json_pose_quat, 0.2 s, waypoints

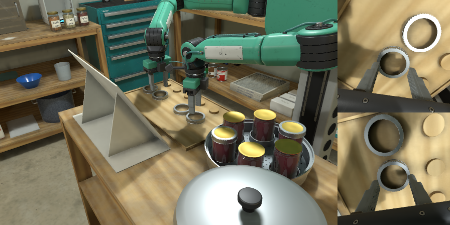R 573 -332 839, -1 0 -100, -100 3 1, 53. L 574 -86 841, 0 0 -100, -86 -51 -1, 53. Base. Camera 1135 624 1326, -47 -74 -49, -83 56 -5
{"right": {"position": [0.573, -0.332, 0.839], "rotation": [0.003, 0.695, -0.719, -0.002], "gripper": 0.053}, "left": {"position": [0.574, -0.086, 0.841], "rotation": [0.003, -0.870, 0.493, -0.001], "gripper": 0.053}, "base": [0.000, 0.000, 0.000]}

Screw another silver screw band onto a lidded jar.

{"right": {"position": [0.573, -0.331, 0.839]}, "left": {"position": [0.574, -0.085, 0.840]}}
